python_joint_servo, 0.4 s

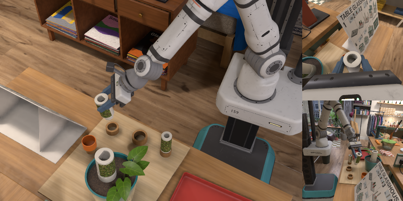R joints 45 22 118 79 -14 112, 450 -460 234, 30 -64 -71, -88 -48 5, 47. Torso joints 481. Camera 1109 5 1135, -61 -26 -75, -40 91 1
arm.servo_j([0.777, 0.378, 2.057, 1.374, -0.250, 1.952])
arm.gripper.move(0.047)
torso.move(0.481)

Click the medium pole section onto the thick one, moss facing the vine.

arm.servo_j([0.867, 0.338, 2.021, 1.348, 0.069, 1.706])
arm.gripper.move(0.038)
